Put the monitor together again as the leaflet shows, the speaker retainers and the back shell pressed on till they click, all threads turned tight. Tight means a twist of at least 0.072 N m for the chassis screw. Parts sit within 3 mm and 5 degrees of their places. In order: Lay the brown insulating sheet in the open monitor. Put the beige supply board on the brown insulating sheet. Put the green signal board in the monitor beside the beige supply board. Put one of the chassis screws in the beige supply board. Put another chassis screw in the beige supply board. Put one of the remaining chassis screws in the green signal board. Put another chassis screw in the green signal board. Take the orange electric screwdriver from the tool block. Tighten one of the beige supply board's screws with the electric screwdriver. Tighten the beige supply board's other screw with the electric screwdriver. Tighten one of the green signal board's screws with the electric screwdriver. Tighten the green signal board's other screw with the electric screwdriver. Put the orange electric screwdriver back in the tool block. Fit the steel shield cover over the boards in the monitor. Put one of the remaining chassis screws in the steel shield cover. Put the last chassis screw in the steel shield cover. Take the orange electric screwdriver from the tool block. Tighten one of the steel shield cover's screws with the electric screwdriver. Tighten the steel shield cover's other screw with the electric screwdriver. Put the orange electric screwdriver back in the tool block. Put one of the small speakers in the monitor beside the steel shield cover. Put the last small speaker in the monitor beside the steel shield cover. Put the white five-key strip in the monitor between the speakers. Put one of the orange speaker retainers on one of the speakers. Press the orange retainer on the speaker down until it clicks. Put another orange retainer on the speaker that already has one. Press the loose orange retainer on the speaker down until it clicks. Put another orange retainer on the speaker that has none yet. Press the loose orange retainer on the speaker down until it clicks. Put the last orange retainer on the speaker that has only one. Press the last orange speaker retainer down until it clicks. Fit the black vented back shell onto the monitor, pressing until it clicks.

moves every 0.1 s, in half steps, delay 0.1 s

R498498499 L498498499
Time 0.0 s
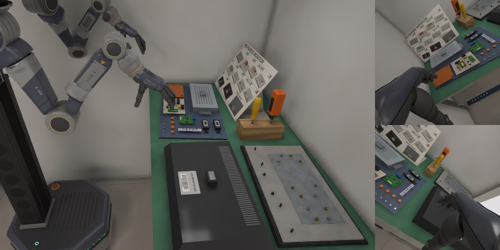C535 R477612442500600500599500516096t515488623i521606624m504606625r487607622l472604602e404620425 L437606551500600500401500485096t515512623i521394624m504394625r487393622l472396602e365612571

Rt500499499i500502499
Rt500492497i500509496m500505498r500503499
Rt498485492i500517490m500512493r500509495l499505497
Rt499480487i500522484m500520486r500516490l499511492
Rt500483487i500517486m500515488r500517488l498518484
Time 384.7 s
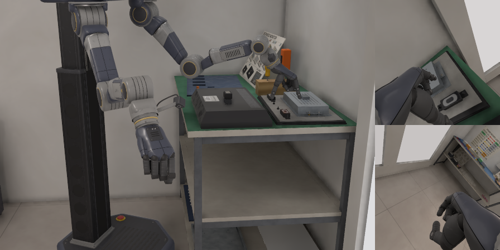C518 R491614494500600500544500410005t518533606i518561608m507543574r490540566l478539560e447582585 L605609687500600498400500497069t515512623i516398625m506457579r490460566l478461560e510582717

hold
Lt500495501i499501500
L492500512500496500500t500485501i499510500
L486500527500492500500t500484499i500511500
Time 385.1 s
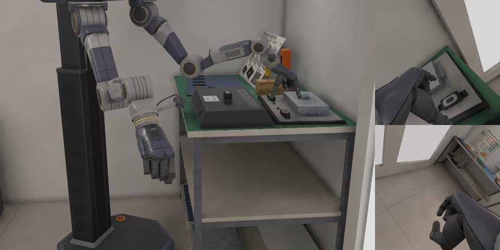C518 R491614494500600500544500410005t518533606i518561608m507543574r490540566l478539560e447582585 L605609687500600498400500497068t515511623i515399625m506457575r490460566l478461560e510582717

L473498548500484500500t500487495
L461498570500474500500t500489489i500509488
L450500583499468502500t501489484i501512482
L446500591499466502500t501489487i501510484
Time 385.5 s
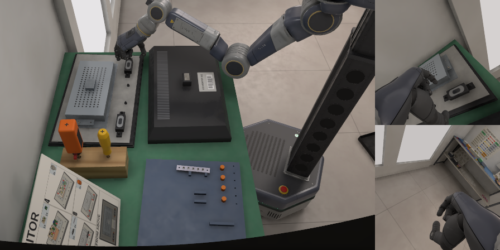C553 R573719686500600500458500591005t518533606i518561608m507543574r490540566l478539560e615686593 L460713485500600501599500513043t515492619i515413624m506457574r490460566l479461560e554691460

L553500405500466500500t501487492i501509492
L552500402498466499500t500493499i500503500
L552500402499464498500t500497499i501504499m500500499l500500499
L553500405499464498500t500499500i500505500m501500500l501500500
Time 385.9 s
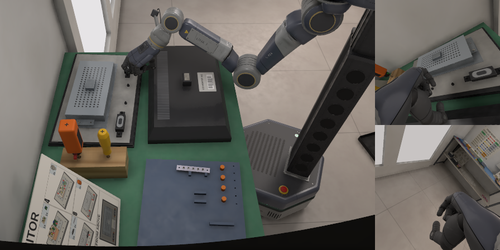C553 R573718686500600500458500591005t518533606i518561608m507543574r490540566l478539560e615686594 L471713465499600502593500538022t516478607i516426608m506457574r490460566l479461560e563698455

L553500405499464498500i501506499
L553500405499464498500
L553500405500466500500i500501500
L553500405500466500500t501496498i501504498m499500498r500500499l500499499
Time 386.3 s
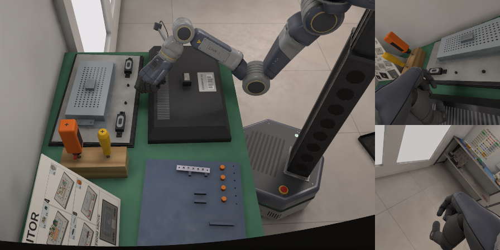C553 R573718686500600500458500591005t518533606i518561608m507543574r490540566l478539560e615686594 L483713444500600501579499561018t516477607i517431608m507457574r490460566l479461560e571702452

L553500405499464498500t501498500i499500500m499500500r500500501l500499500
L551500406498464499500t500498499i500503499m500500499r500500499
L553502407498466499500t500500501i500498501m500500501r500500501l500500501
L553500405498466499500
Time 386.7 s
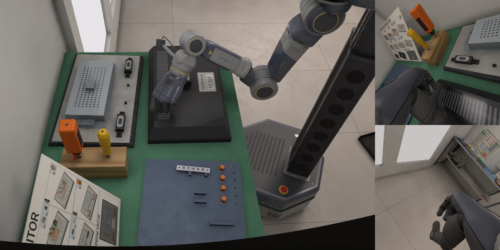C553 R573718686500600500458500591005t518533606i518561608m507543574r490540566l478539560e615686594 L494713424500600501560499580015t517475606i517433607m506457574r490460566l479460559e576704449

L553502405500464500500
L553504407500464500500
L553510407499466498500
L553514407499466498500
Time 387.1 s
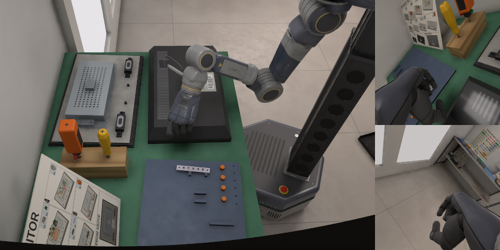C553 R573718686500600500458500591005t518533606i518561608m507543574r490540566l478539560e615686594 L505714404499600501537500593015t517474607i517432608m506457574r490460566l479461560e579705447

L549520412500466500500
L545526419499468502500
L532530443498478499500
L516532471498490499500
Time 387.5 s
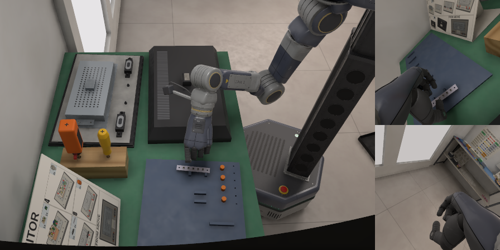C553 R573718686500600500458500591005t518533606i518561608m507543574r490540566l478539560e615686594 L516718385500600501512499599015t517474607i517432608m506457574r490460566l479461560e579705445

L507524489
hold
hold
L500498500500500500500
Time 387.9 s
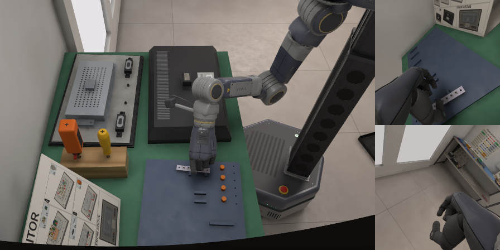C553 R573718686500600500458500591005t518533606i518561608m507543574r490540566l478539560e615686594 L518723381500600500508500600015t517474607i517432608m506457574r490460566l479461560e581705445

L500500500
L500504500
L500518500
L499532502
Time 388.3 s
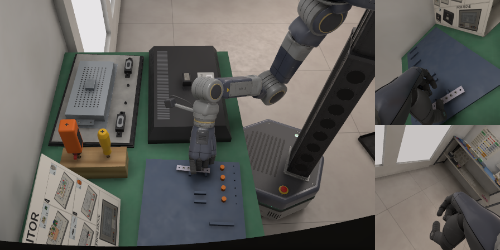C553 R573718686500600500458500591005t518533606i518561608m507543574r490540566l478539560e615686594 L518724381500600500508500600015t517474607i517432608m506457574r490460566l479461560e581705445

L501538502
L502536501
L502532499
L502526499
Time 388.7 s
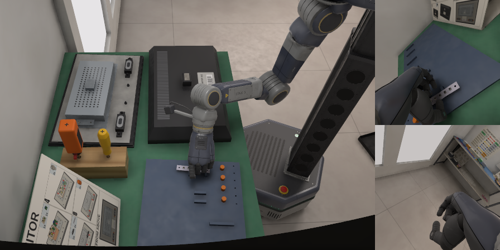C553 R573718686500600500458500591005t518533606i518561608m507543574r490540566l478539560e615686594 L518732381500600500508500600015t517474607i517432608m506457574r490460566l479461560e584706446

L502514499
hold
hold
Lt500495500i500505500
hold
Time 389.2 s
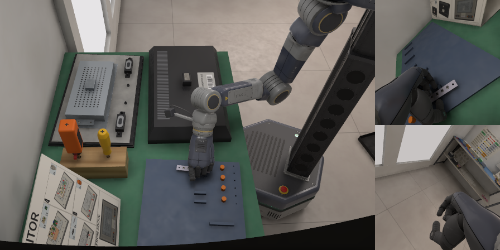C553 R573718686500600500458500591005t518533606i518561608m507543574r490540566l478539560e615686594 L518734381500600500508500600015t517474607i517432608m506457574r490460566l479461560e585707446

Li500505500
Li501505500
Lt500499500i500505500
Lt500498500i500505500
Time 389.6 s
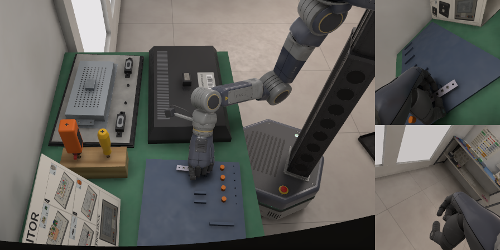C553 R573718686500600500458500591005t518533606i518561608m507543574r490540566l478539560e615686594 L518734381500600500508500600007t517469607i518438608m506457574r490460566l479461560e585707446

Lt500497500i500505500
Lt501497500i501505500
Lt500500499i500502499
Lt501497497i501504497m500500498r500499498l500500498
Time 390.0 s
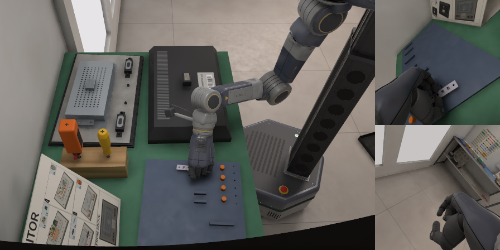C553 R573718686500600500458500591005t518533606i518561608m507543574r490540566l478539560e615686594 L518734381500600500508500600004t517468607i518441609m506457574r490460566l479461560e585707446

Lm500500497r500500497
Lt500495498i501505498m500500497l501500497
Lm500500497r500500497
Lm500500497r500500497l501499498
